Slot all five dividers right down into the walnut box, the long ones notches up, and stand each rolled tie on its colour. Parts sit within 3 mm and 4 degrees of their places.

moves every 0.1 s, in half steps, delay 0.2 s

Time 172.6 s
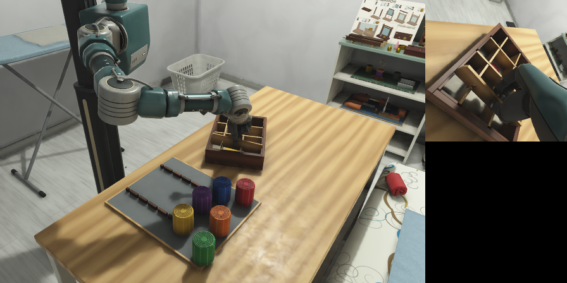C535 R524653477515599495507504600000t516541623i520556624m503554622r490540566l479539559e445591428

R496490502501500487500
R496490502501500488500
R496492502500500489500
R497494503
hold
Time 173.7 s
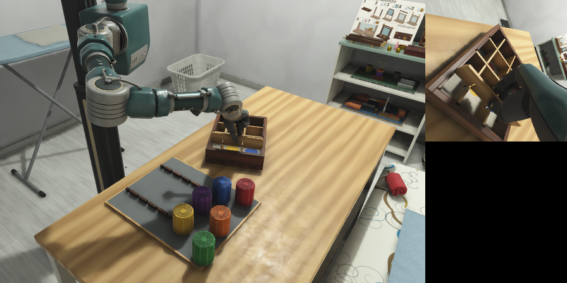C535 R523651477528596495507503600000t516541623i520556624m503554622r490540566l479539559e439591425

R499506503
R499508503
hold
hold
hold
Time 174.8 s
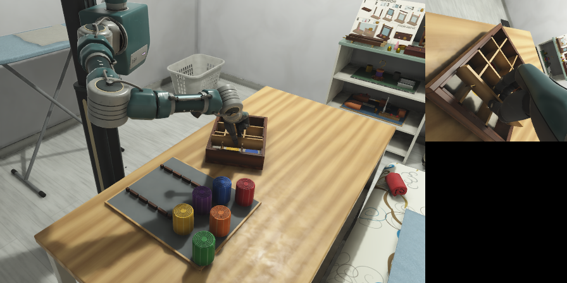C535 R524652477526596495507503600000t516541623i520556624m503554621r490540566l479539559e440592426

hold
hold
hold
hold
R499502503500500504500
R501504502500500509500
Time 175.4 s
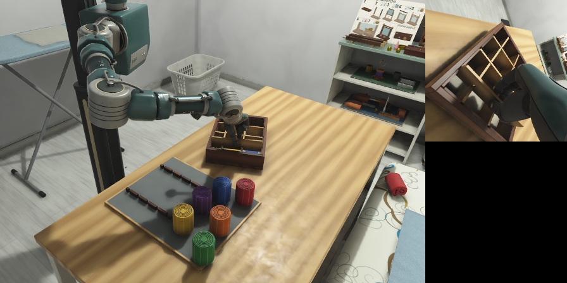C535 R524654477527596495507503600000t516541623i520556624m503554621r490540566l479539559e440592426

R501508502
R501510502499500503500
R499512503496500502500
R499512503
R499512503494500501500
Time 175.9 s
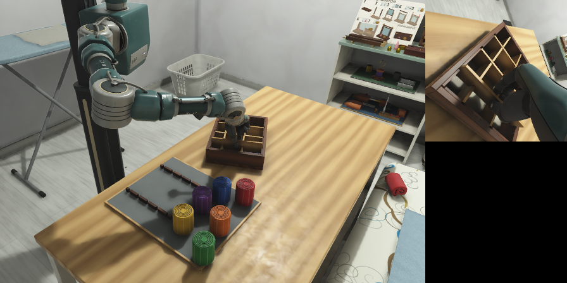C535 R524655477523597495507504600000t516541623i520556624m503554621r490540566l479539559e441593426

R499512503494500501500
R499512503494500501500
R499510503
R499510503496500502500
R499510503496500502500e508496503
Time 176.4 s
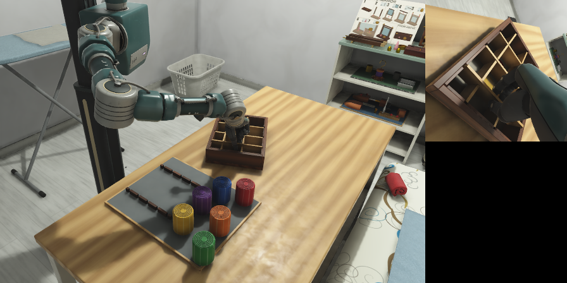C535 R524659477522597490506509599000t516541623i520556624m503554621r490540566l479539559e443593427

R499512503
R499510503497502499500
R497504503
R499500503
R499500503
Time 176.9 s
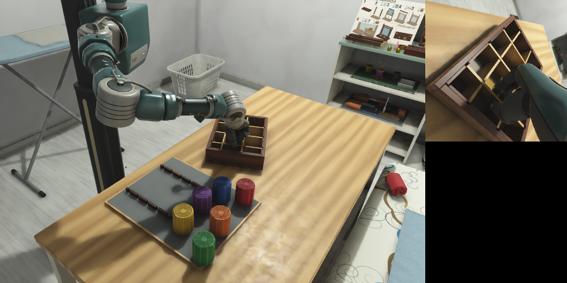C535 R524660477522597488507511599000t516541623i520556624m503554621r490540566l479539559e444593428

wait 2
Rt498490500i499505500m500506500
Rt499492499
Ri498505500
Rt499494500i499505500m499508502
Rt499497501i501505500m500504503
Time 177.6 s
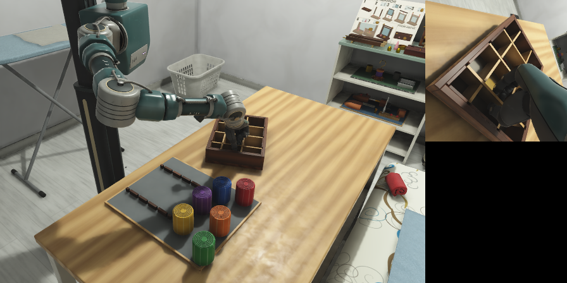C535 R524661477521597488507511599009t515535622i519560624m503558621r490540566l479539559e444593427

Rt499499502i502502501m501501502
Rm501498502
Ri501499501m501499502
hold
hold
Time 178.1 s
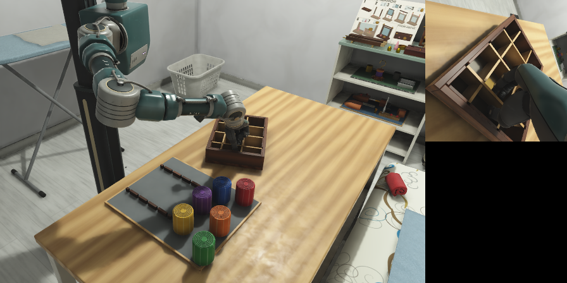C535 R524661477521597488507511599016t514532624i521564625m503562625r490540566l479539559e444593427

hold
R499490503
R499476503
R498448501
R497428497
R490420483502500499500
R479432461e462472484
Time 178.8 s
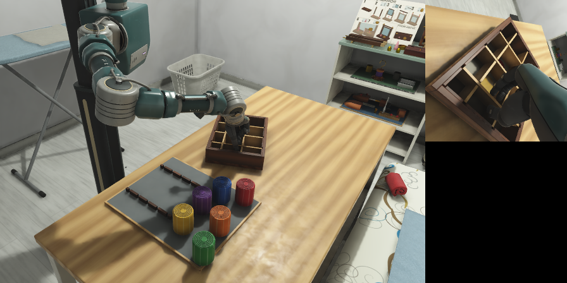C535 R524656477521597488507511599016t514532624i521564625m504562625r490540566l479539559e443591427

R461456427503500497500e436482478
R446480399507500495500e415494476
R436494380508502494500
R435500373508502494500
R433500374507502497500
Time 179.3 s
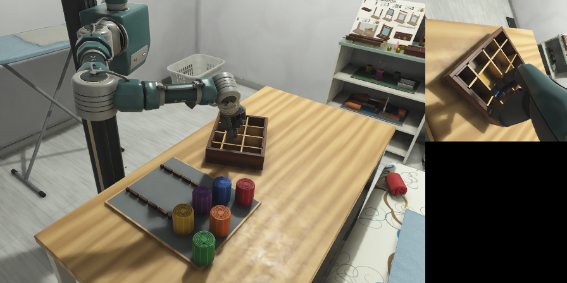C535 R517642464524597491507508599016t514532624i521564625m504562625r490540566l479539559e431586422

R433500374507500497500
R433500374507500495500
R435500373508502494500
R433500374508502494500e471496500
R434500376507500495500e489498500
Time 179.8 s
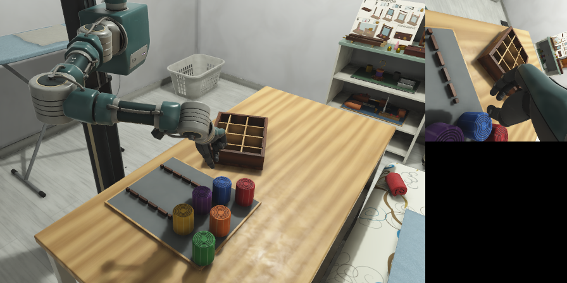C535 R501642431529596498508500600016t514532624i521564625m504562625r490540566l479539559e410587420

R442504388505500496500e503502501
R450508406505500498500e519504498
R467512440504500498500
R482510469
R492506492
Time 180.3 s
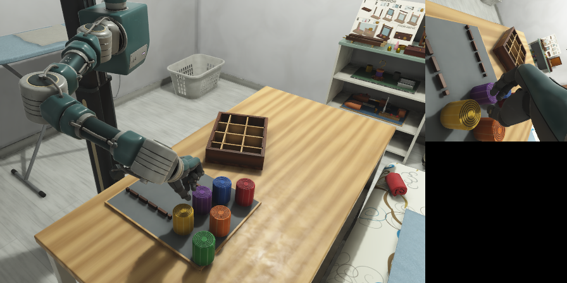C535 R486643401534594504509492599016t514532624i521564625m504562625r490540566l479539559e407587420

hold
hold
R501500502500502500500t501495500i503502500m502504500
R501502502t501490500i503508500m502510500
R501506502t501485500i502513500m502515500
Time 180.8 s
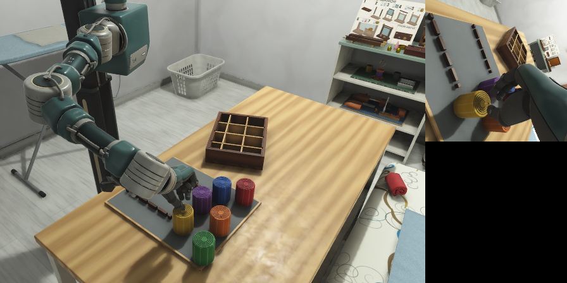C535 R484644396534594505509492599016t514532624i521564625m504562625r490540566l479539559e408587420

R501510502t501483500i501517500m501517500
R499514503t500485500i500515500m500514500
R500516504i500509500
R498516505m500504500
R499516503
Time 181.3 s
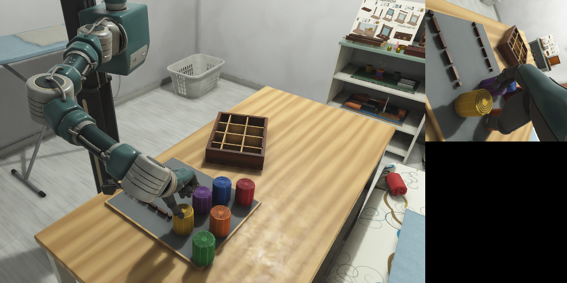C535 R484646396534594505510492599054t515513624i524582625m506582626r490540566l479539559e409588420

R499516503
R499516503
R497516503
R497514503
R497514503
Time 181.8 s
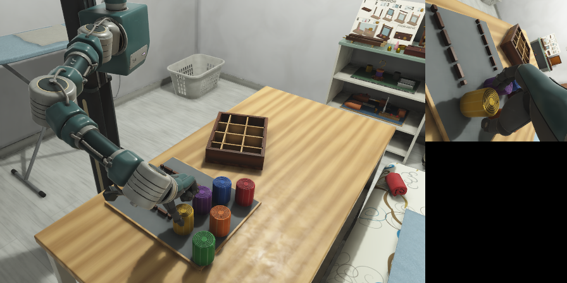C535 R484650396534594504510492599063t515508624i524585625m506586625r490540566l479539559e410589420

R499512503
R499508503
R500504504
hold
hold
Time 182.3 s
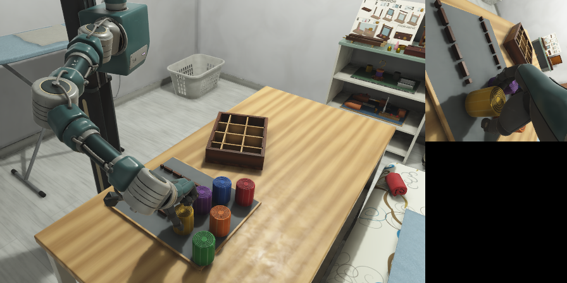C535 R484655396534594504510492599063t515508624i524585625m506586625r490540566l479539559e411590420

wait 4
R496496502
hold
hold
hold
Rt502510501i497493500m498493500
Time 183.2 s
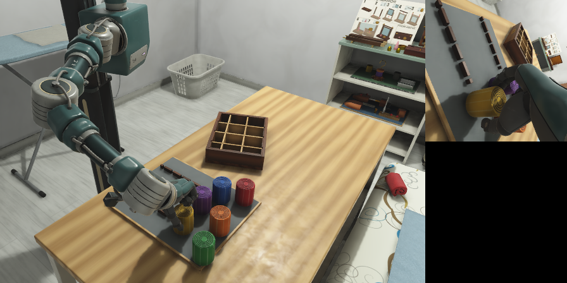C535 R484655396534594504510492599063t515508624i524585625m506586625r490540566l479539559e411590420

Rt502515500i498491500m498492500
Ri498491500m498492500
Rt501508500i499492500m499492500
Ri499492500m500492500
hold
hold
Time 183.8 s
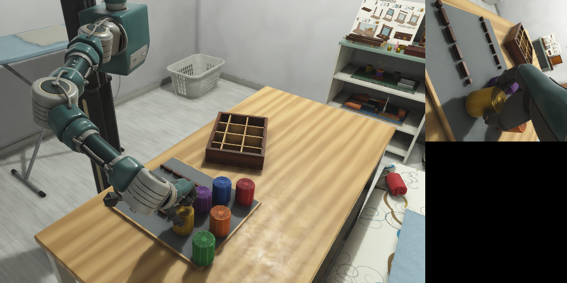C535 R484655396534594504510492599040t517520625i521575626m504575626r490540566l479539559e411590420

hold
hold
R499490503
R499476503
R499448503
R501424506
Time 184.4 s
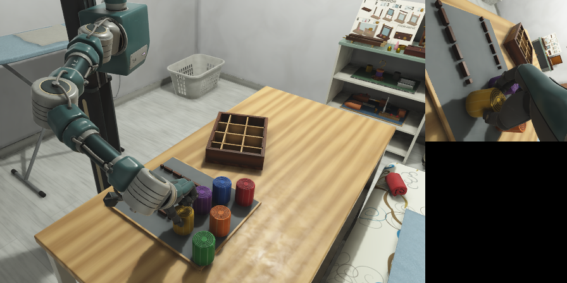C535 R484654396534594504510492599036t517521625i521572626m504571626r490540566l479539559e411590420

R507406521500496500500
R516404541500492500500
R532418571498484501500
R543440597499478503500
R551466615499474503500e530492498
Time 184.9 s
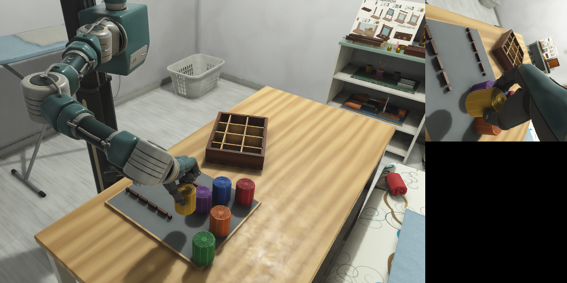C535 R486636400534594505507492599035t517521625i521572626m504571626r490540566l479539559e407586420

R552486621499472503500e537494499
R553496625501472502500e544496500
R553500625500472500500
R553498625502472499500
R551498624502472499500
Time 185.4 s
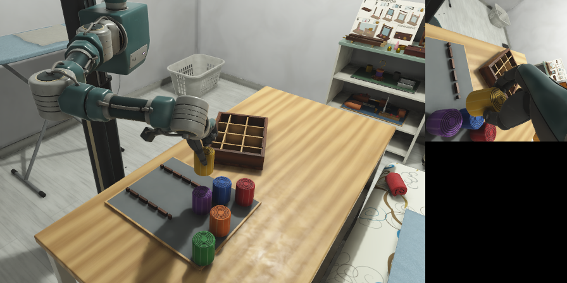C535 R498628428530595511485493599035t517521625i521572626m504571626r490540566l479539559e414584420

R551498624502472499500e576506512
R552500623502472499500e587502518
R553506625502472499500e592502525
R552516623502472499500e595510532
R545536611503476497500e583520533
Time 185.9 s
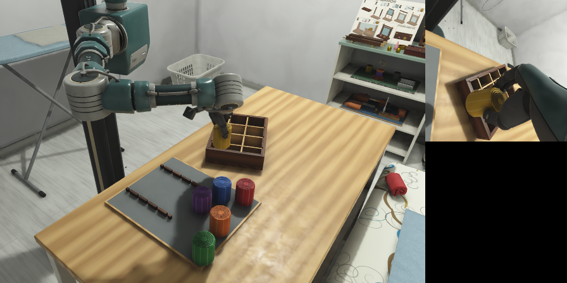C535 R511628459526595519461492592035t517521625i521572626m504571626r490540566l479539559e433585423

R537552593503480497500e569524533
R523550562501486497500e549526526
R514532536e527520516
R504514514e511506506
Re503500501
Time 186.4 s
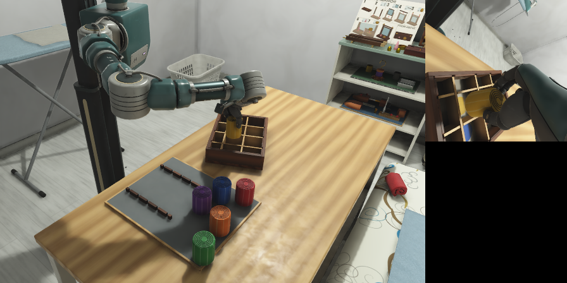C535 R522638485523594525444492582035t517521625i521572626m504571626r490540566l479539559e452589431

hold
R499496503500498500500
hold
R499498503500500500500
hold
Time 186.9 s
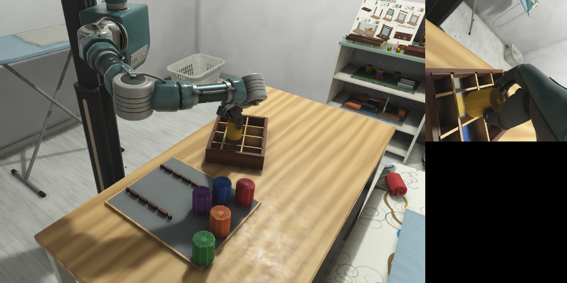C535 R522639486523594525443492582035t517521625i521572626m504571626r490540566l479539559e453590432

hold
hold
hold
hold
hold
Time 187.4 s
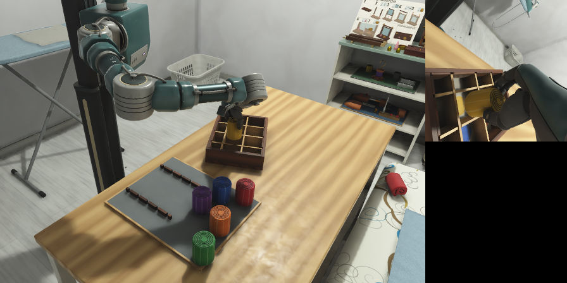C535 R522639486523594525443492582035t517521625i521572626m504571626r490540566l479539559e453590432

hold
R497502503
R497508503501500497500
R497520503
R497530503
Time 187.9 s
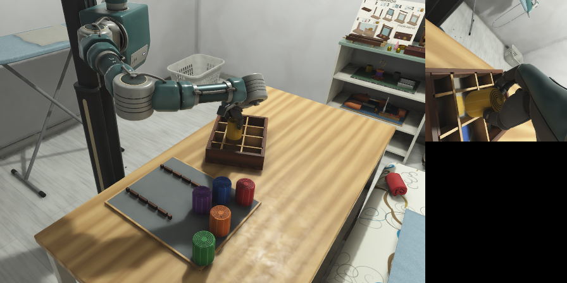C535 R522639486523594525443492582035t517521625i521572626m504571626r490540566l479539559e453590432

R497538503
R499542503
R499542503
R499536503
R499524503
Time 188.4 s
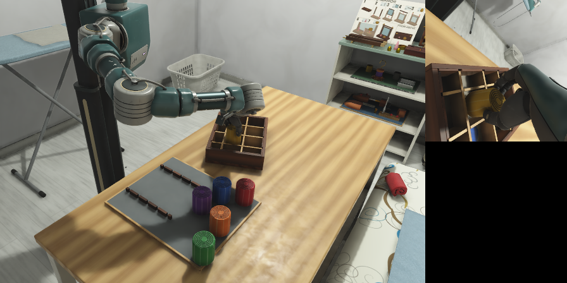C535 R522648486524594526443492582035t517521625i521572626m504571626r490540566l479539559e453594432

R499512503
R497504503
hold
hold
hold
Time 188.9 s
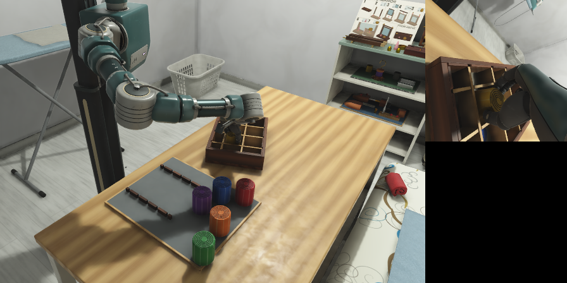C535 R522653486524594526443492582035t517521625i521571626m504571626r490540566l479539559e453597433

Rt499489499i500508500m500507500
hold
Ri500508500m500507500
Ri500508500m500508500
Rm500508499
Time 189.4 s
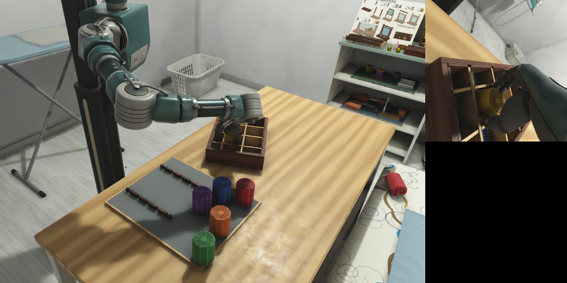C535 R522653486524594526443492582050t516512624i521578626m504577626r490540566l479539559e453597433

hold
hold
hold
hold
R499490503
R500478500e499488498
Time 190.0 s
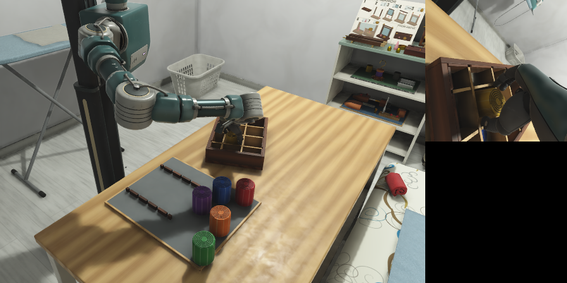C535 R522653486524594526443492582060t516511624i521585626m504586625r490540566l479539559e453597433

R498450490498504501500e492476492
R494430472499510503500e480468485
R487426442497524503500e460462474
R483440411498536505500
R479464389498544505500
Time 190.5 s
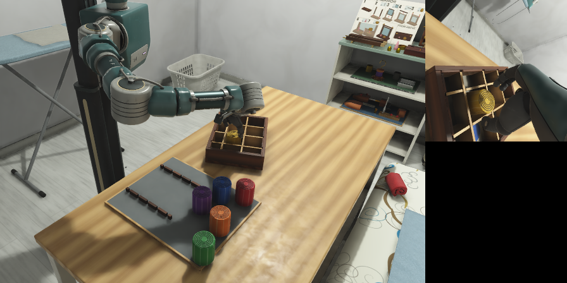C535 R522643482524594524447492584060t516511624i521585626m504586625r490540566l479539559e451593431

R477486379498548505500
R476498377495550504500e430488476
R476500377495550504500
R479498378496550502500
R476498377498550501500
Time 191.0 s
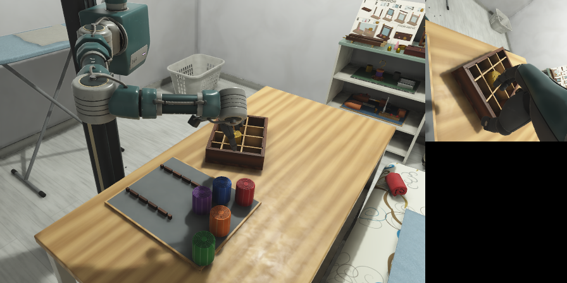C535 R517637456527595513481492598060t516511624i521585626m504586625r490540566l479539559e433588423

R476498377497550499500
R476500377498550496500e454496494
R477500379498550495500e461494495
R477504379498548495500e464494498
R478520392498544495500
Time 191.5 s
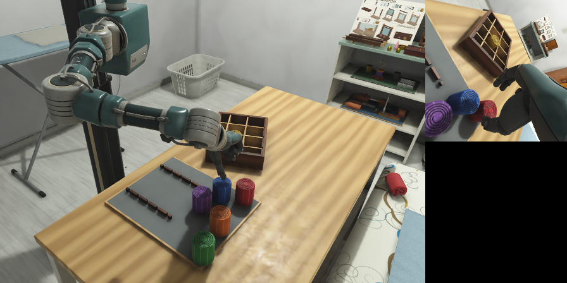C535 R512637420530595498529493596060t516511624i521585626m504586625r490540566l479539559e419587420

R483534407499538494500
R488536439498526495500
R493526468498514496500
R497512493
hold
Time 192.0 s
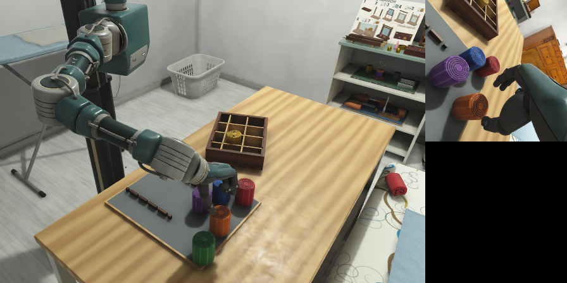C535 R508643396532594488557491582060t516511624i521585626m504586625r490540566l479539559e413588420

hold
hold
R499502503t499497500i503501499m502500500
R500508504
R500520504
R500532504i501500500
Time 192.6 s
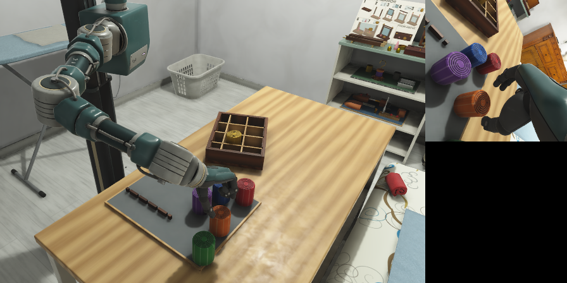C535 R508644395532594487558491581061t516510624i521585626m504586625r490540566l479539559e412588420

R499540503
R499540503
R497528503
R498514505
hold
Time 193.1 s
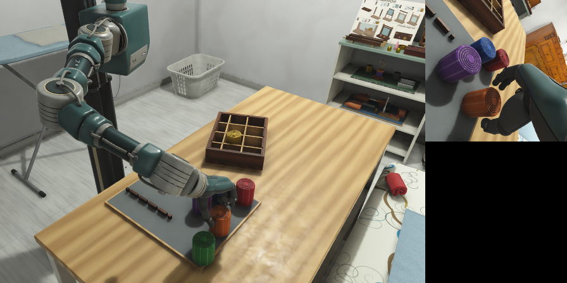C535 R508653395532594487558491581063t515508624i524586625m506586625r490540566l479539559e414591420

R499500503
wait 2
Rt501509500i497493500m498492500
Rt502516501i497492501m498493501
Ri498492501m498493501
Rt501508500i500492500m500493500
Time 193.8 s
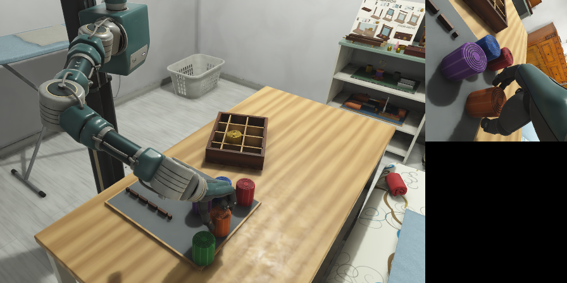C535 R508655395532594487558491581060t515509624i523584625m505584625r490540566l479539559e414592420

Ri500491500m500492500
Rm500493500
hold
hold
Ri500498499
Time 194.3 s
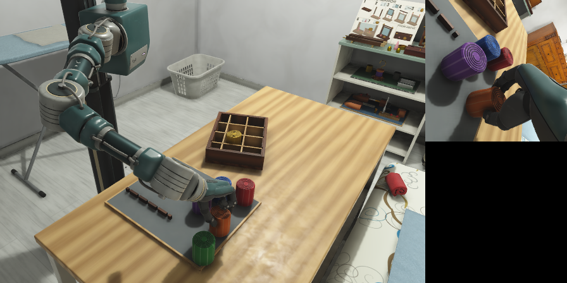C535 R508655395532594487558491581036t517521625i521572626m504572626r490540566l479539559e414592420

hold
hold
R499488503
R500476504
R503448516499496503500
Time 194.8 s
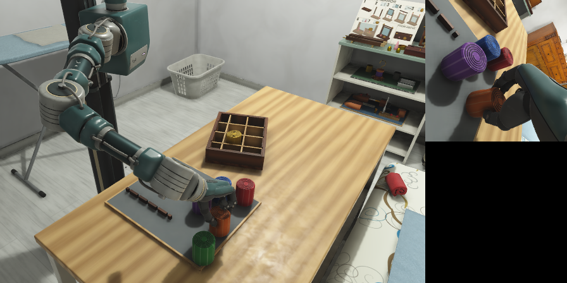C535 R508655395532594487558491581034t517521625i521571625m504571626r490540566l479539559e414592420

R508424534499488503500
R523404566500478504500e513472499
R534404596500468504500e528470499
R544418623501460506500
R544440634501454506500
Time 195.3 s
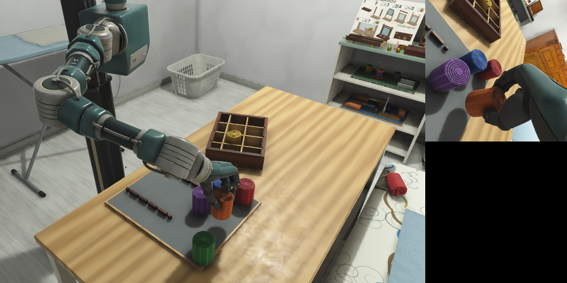C535 R510641402531594489551492585034t517521625i521571625m504571626r490540566l479539559e414588420

R546466637502452505500
R546488637502454504500
R544500638502454504500e580502517
R544500638503452501500e587498523
R546498637504452498500
